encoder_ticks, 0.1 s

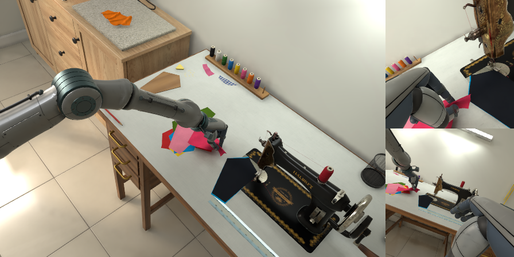R joints 145 57 30 133 42 16 -97, 483 -56 951, 13 45 -89, 86 40 33, 93, tips 15 -10 122, 21 103 119, 4 105 123, -13 105 119, -28 101 98. L joints 115 21 -6 61 17 -14 4, 724 413 820, 16 -19 -97, -86 -51 -4, 0, tips 16 -40 121, 17 -55 121, 7 -33 75, -8 -29 69, -17 -31 61. Torso joints 735. Camera 441 -233 1671, 18 64 -75, 98 -17 9
3703,2700,2390,3562,2528,2231,947,93,15,-10,122,21,103,119,4,105,123,-13,105,119,-28,101,98,3360,2285,1981,2738,2242,1890,2095,0,16,-40,121,17,-55,121,7,-33,75,-8,-29,69,-17,-31,61,735

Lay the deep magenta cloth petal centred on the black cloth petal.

3703,2701,2390,3562,2528,2231,947,93,15,-10,122,21,103,119,4,105,123,-13,105,119,-28,101,98,3389,2350,2064,2748,2188,1938,1980,0,15,-43,121,17,-53,120,7,-34,79,-9,-30,71,-17,-32,65,735
